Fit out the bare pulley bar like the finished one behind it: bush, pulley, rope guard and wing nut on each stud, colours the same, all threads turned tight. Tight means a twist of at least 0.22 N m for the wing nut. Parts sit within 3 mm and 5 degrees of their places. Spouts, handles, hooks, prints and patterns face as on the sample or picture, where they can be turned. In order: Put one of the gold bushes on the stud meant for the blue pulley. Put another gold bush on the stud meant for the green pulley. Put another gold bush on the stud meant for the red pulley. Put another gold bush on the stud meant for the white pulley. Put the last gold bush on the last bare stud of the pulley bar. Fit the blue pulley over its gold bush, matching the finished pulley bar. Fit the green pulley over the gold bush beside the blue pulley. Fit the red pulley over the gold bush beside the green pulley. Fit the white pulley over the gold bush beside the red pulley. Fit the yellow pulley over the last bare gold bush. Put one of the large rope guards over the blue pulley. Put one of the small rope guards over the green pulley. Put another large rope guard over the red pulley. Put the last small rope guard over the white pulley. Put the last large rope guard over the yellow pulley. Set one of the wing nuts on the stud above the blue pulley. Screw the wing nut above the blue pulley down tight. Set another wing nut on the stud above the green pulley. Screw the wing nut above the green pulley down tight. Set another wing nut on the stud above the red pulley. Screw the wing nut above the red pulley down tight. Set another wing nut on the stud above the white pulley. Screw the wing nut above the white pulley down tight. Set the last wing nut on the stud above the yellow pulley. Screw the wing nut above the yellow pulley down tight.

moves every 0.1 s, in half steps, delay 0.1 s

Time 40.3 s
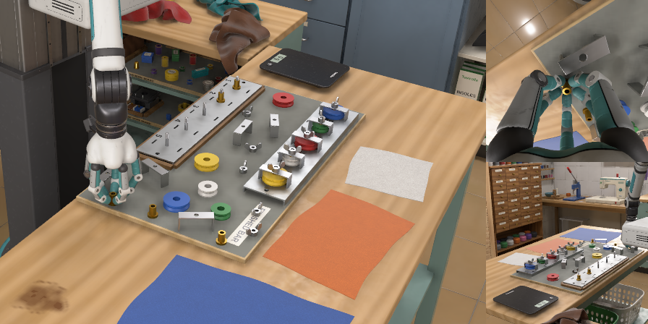C532 R447743598500600500595500468021t500481646i518494645m511515645r489514646l482494645e432600659

Rt500502501i500500501m500500501r501500501l500500501
Rt500503501i498501502m498498502r501499502l502501502
hold
Rt500504501i497501501m498497501r502497501l503501501
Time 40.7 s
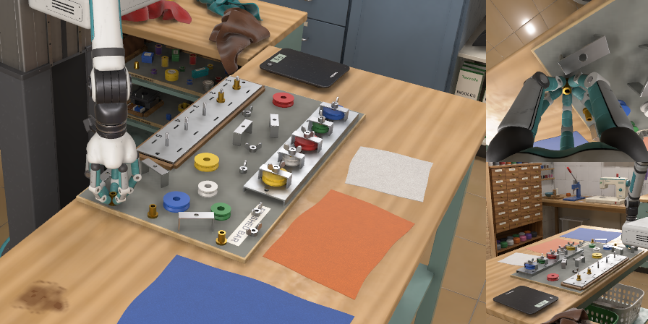C532 R447743598500600500595500468016t500484646i516495647m510513647r491513647l484495647e432600659

Rt500505500i495501500m497496500r503496500l505502500
Rt500502499i496501498m497496498r503496498l504501498
Rt500506496i490503494m494492494r506491494l509503494
Rt500509494i486505491m491488490r509487490l514504491
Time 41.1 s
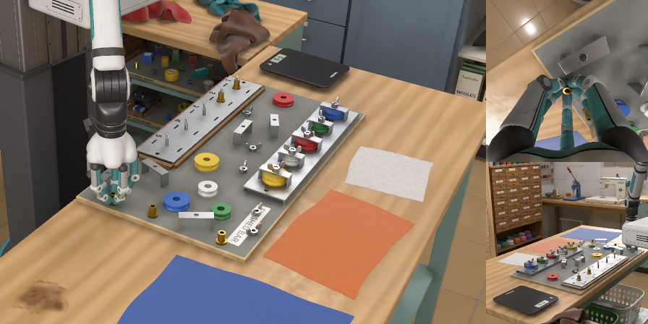C532 R447743598500600500595500468011t500487647i513496646m508511647r492511647l487496646e432599659

Rt500510494i486505491
Rm492489492
hold
hold
R500484504r509490492
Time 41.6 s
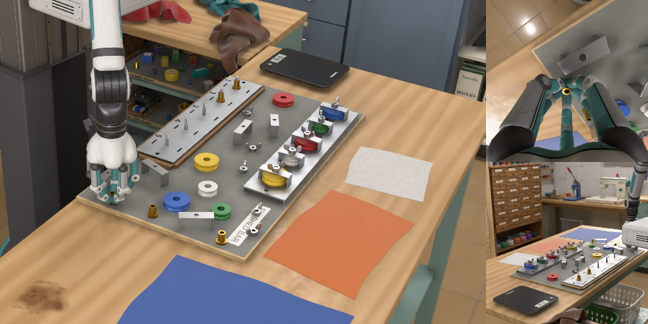C532 R447743598500600500595500468009t500487646i512496646m507510646r492510646l488496646e432600659

R501464506
R503440514500496500500
R511428527500490500500
R524432552500488500500
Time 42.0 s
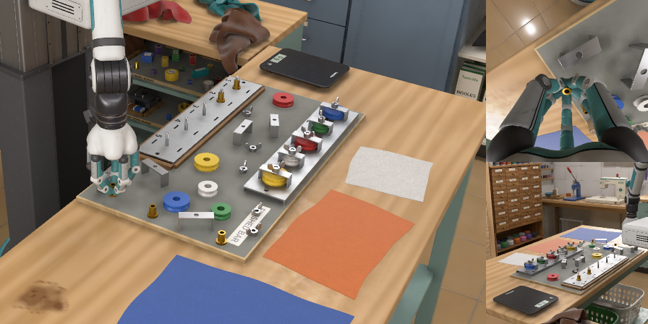C532 R448734599500600499595499470009t500487646i512496646m507510646r492510646l488496646e432592665

R534448575502488500500
R540470590502488500500
R542486594500486500500m492490493r510490492l514502493
R542496596500486500500
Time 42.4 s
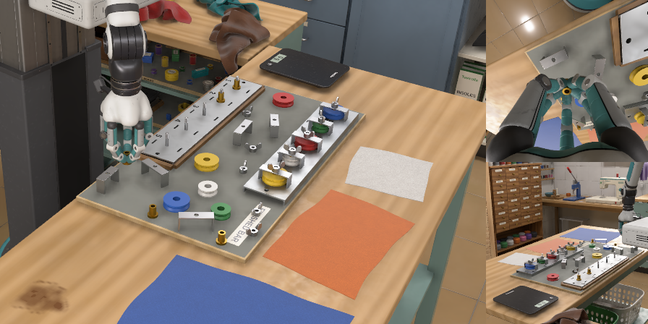C532 R456725616500600500598500479009t500487646i512496646m507510646r492510646l488496646e435581677

R543498598500486500500
R541498598502488500500
R542498596502488500500
R542500596500488500500
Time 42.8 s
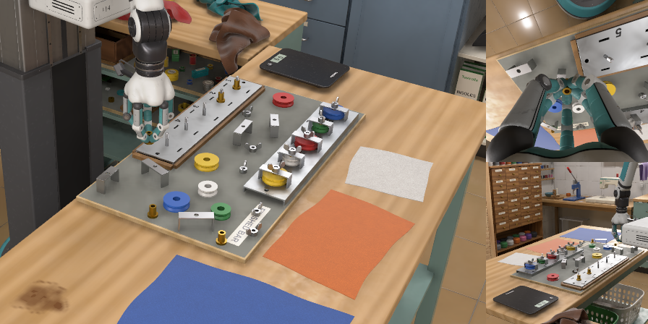C532 R465725636500600500599500489009t500487646i512496646m507510646r493510646l488496646e440576686

R542500596500486500500
R542498596502486500500
R542498596502486498500
R540498596502488498500
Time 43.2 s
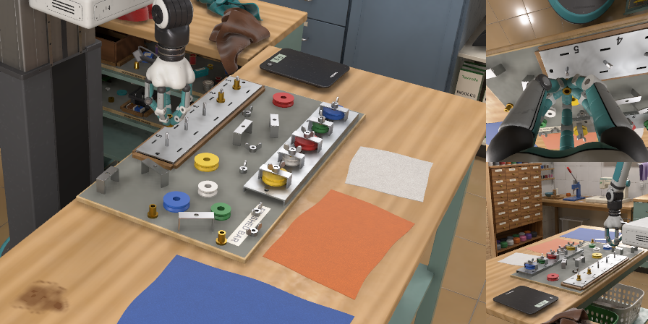C532 R475725656499600500600501499009t500487646i512496646m507510646r493510646l488496646e445572696

R540498596502488500500
R542498596502486500500
R542500594500486498500
R540504588500488498500
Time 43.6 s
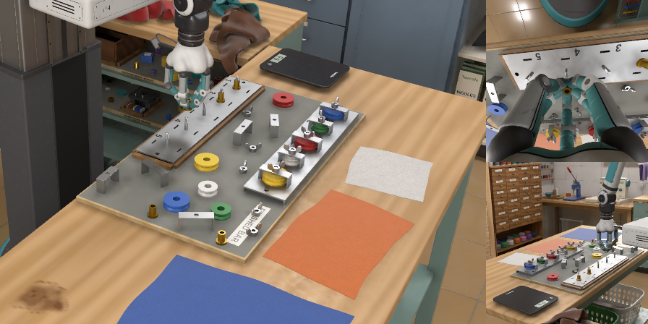C532 R484725677500600500600500508009t500487646i512496646m507510646r493510646l488496646e450570706

R533510579502490500500
R522516554502492500500
R511520527
R503514508502498498500l514502492
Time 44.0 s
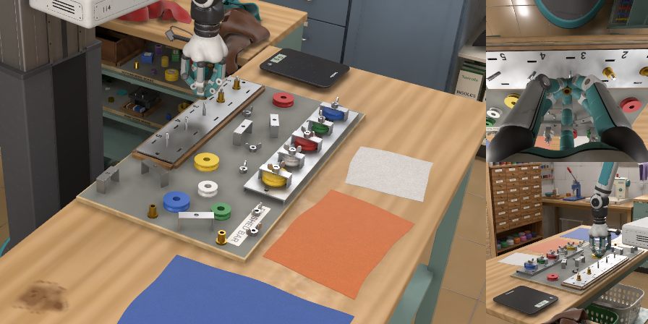C532 R490728692499600499599501515009t500487646i512496646m507510646r493510646l488496646e455572710

hold
hold
hold
hold
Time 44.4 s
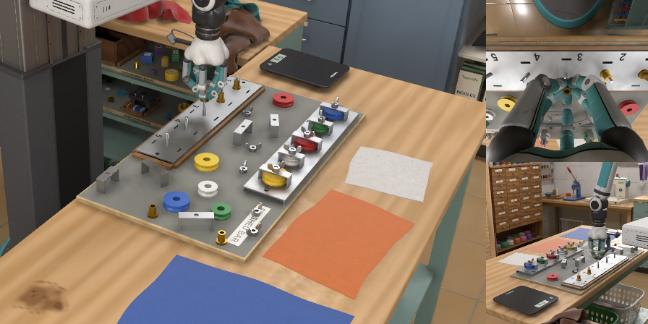C532 R491729692500600500599500516009t500487646i512496646m507510646r493510646l488496646e456572710

hold
hold
R496498496
hold
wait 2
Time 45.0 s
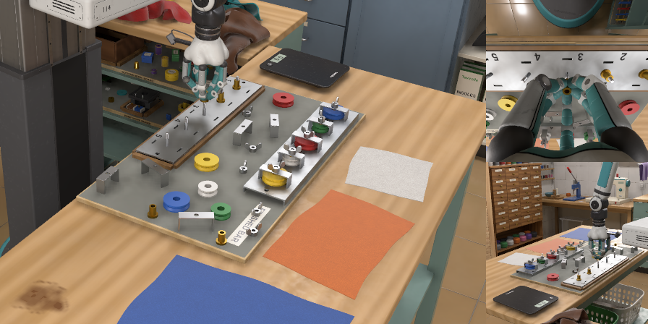C532 R491729692500600500599500516009t500487646i512496646m507510646r493510646l488496646e456572710

R498500500
R498502500
R498504500i486504492r510490492l514501491
R498506500
R496510500
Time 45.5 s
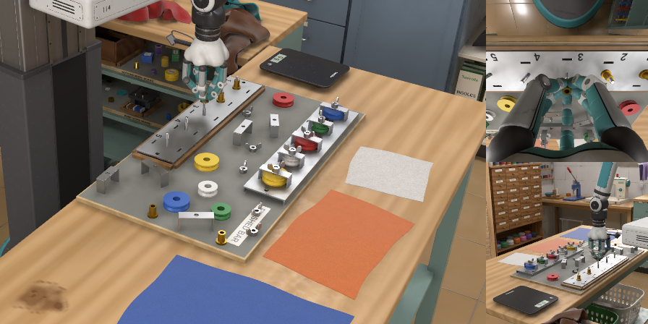C532 R491730692500600500599500516009t500487646i513496646m508510646r493510646l488496646e457573709

R496510500
R496510500
R498510500
R498510500
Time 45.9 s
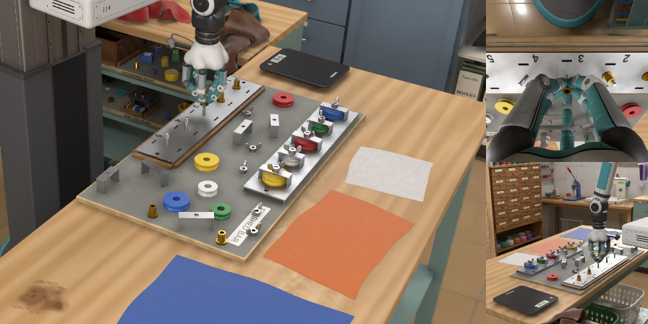C532 R491733692500600500599500516009t500487646i513496646m508510646r493510646l488496646e459575708

R496510500
R496510498
R496510498
R496510500
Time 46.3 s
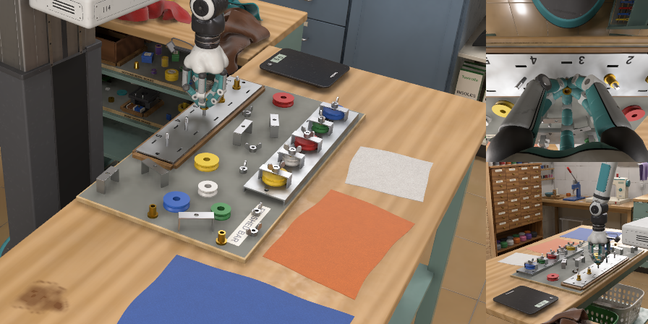C532 R491735692500600500599500516009t500487646i513496646m508510646r493510646l488496646e461576707

R496510500
R496510500
R496510500
R498510500
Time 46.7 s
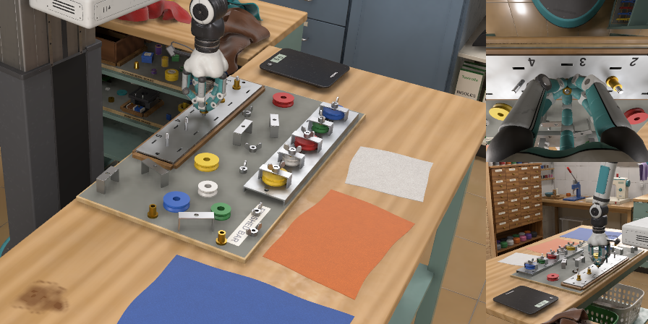C532 R491738692500600500599500516009t500487646i512496646m508510646r493510646l488496646e463578706

R496508500
hold
hold
hold
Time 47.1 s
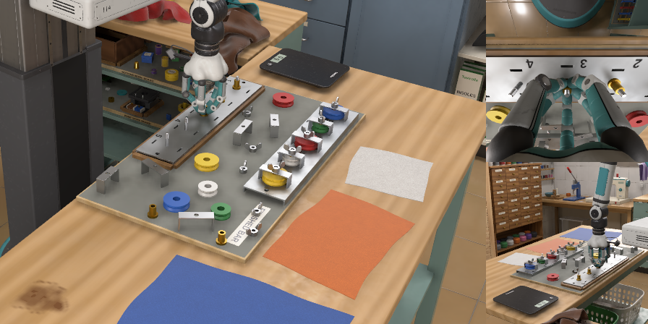C532 R491739692500600500599500516009t500487646i512496646m508510646r493510646l488496646e464579705

Rt500505497i492503495m496494496r505494495l508501496
Rt500501500i499500500m500499500r501499500l501500500
Rt500499500i501500500m500501500r500501500l499500500
Rm500501500
Rt500499499i501500499m500500499r500500499l500499499
Rt500499499m501500499r500500499l500499499
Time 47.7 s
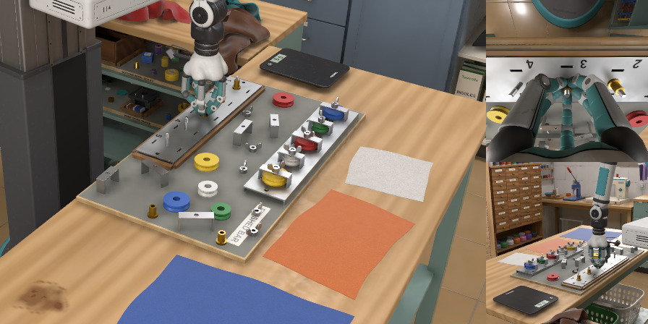C532 R491739692500600500599500516013t500486646i514495646m508512646r491512647l486496646e464579705

Rt500496500i504498500m503503499r498503499l496498499
Rr498504499
Rm502503500
Rt500498501l498499501
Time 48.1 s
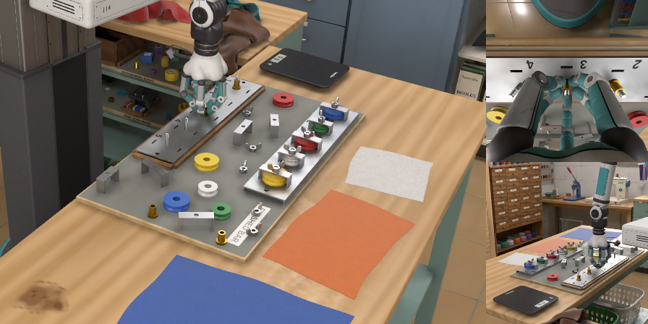C532 R490739692500600500599500516020t500482646i517494646m511514645r490515646l483494645e464579705

Ri501500500m501501501r499501501
Rt500498500i501500500m501501501l499500501
Rt500499500r499500501
hold
Rm500501500
R498492498
R498478498
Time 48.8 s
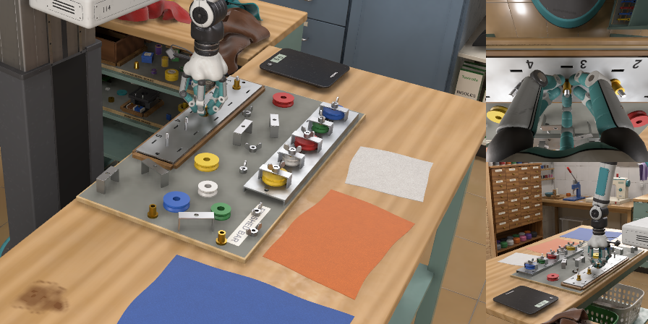C532 R491739692500600500599500516024t500480647i518494646m512516646r488516647l481494646e464579706

R497462490500498500500t500497500i503499500m502503500r498503500l497499500
R491452473500496500500
R484454445500492500500
R479470420500488500500r499501500
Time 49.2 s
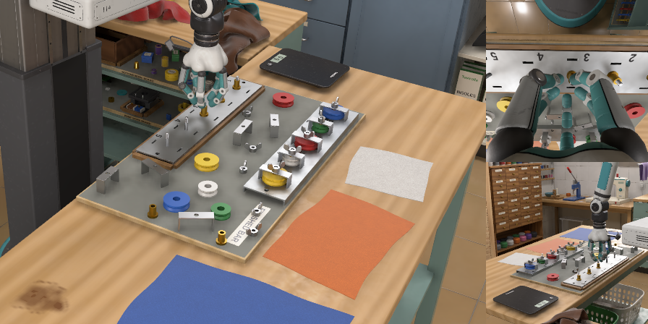C532 R489730686500600500598500519029t500478647i521493646m513518646r487518647l479493646e455573706

R477488402500488500500
R477496396500488500500
R477498398500486500500
R477498398498486500500
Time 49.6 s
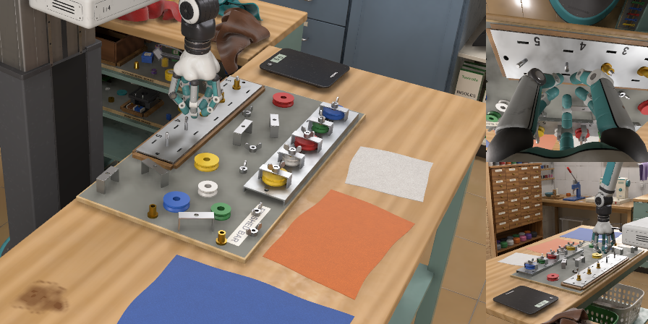C532 R485728664501600501596499528030t500477647i521493646m514519646r486519647l479493646e451575696

R475500398498486502500
R475498398498486500500
R475498398498486500500
R475498398498488500500
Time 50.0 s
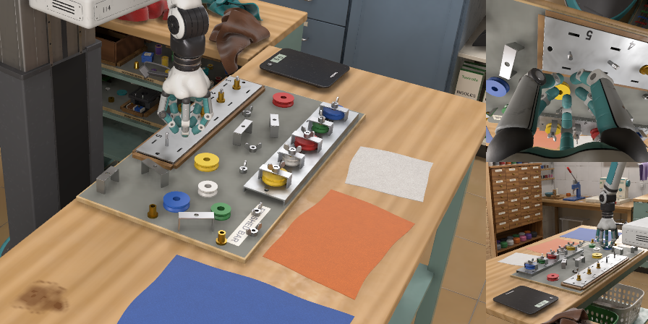C532 R480728643500600500592499538030t500477647i521493646m514519646r486519647l479493646e448579686

R477500398498488500500
R477500400500486500500
R477498400500486500500
R477498400498486500500
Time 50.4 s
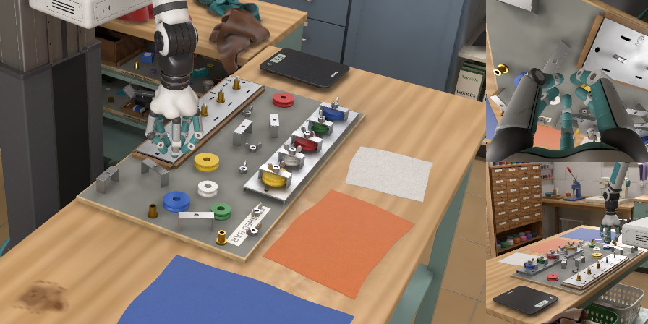C532 R475728621500600501588499547030t500477647i521493646m514519646r486519647l479493646e445586676

R477498400498486500500
R477500400498488500500
R477504402498488500500
R478510410498488500500
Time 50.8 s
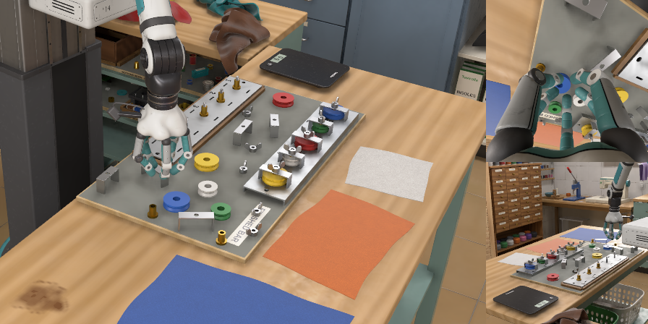C532 R471729599500600501583500556030t500477647i521493646m514519646r486519647l479493646e442595666

R483518431498490500500
R490524463498494500500
R497522488498496500500
R500510500
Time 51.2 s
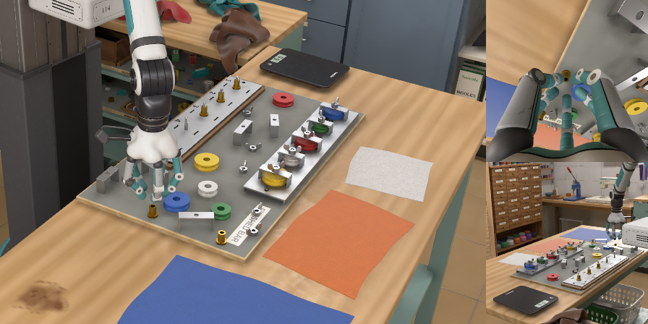C532 R468734589500600500580500560030t500477647i521493646m514519646r486519647l479493646e442603660

hold
R500498502
hold
R500504502t500503500i498501500m498498500r502498500l502501500
